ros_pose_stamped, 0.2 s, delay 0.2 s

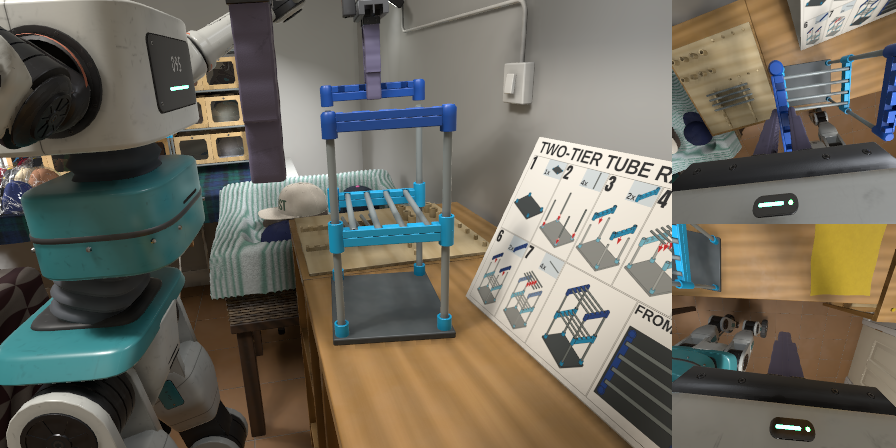R 299 -366 341, 0 -1 -100, 0 -100 1, 0. L 444 124 363, 1 0 -100, -3 -100 0, 17. Base. Camera 333 -706 406, 4 95 -32, 100 -6 -6
right_pose: {position: {x: 0.2988, y: -0.3655, z: 0.3414}, orientation: {x: 1.000, y: 0.002, z: 0.000, w: 0.004}}
right_gripper: {position: 0.0000}
left_pose: {position: {x: 0.4437, y: 0.1242, z: 0.3626}, orientation: {x: -1.000, y: 0.016, z: -0.004, w: 0.001}}
left_gripper: {position: 0.0170}
base: {forward: 0.0000, left: 0.0000, turn_left: 0.000}

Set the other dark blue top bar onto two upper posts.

right_pose: {position: {x: 0.2989, y: -0.3657, z: 0.3413}, orientation: {x: 1.000, y: 0.002, z: 0.000, w: 0.003}}
right_gripper: {position: 0.0004}
left_pose: {position: {x: 0.4438, y: 0.1240, z: 0.3559}, orientation: {x: -1.000, y: 0.018, z: 0.001, w: -0.001}}
left_gripper: {position: 0.0000}
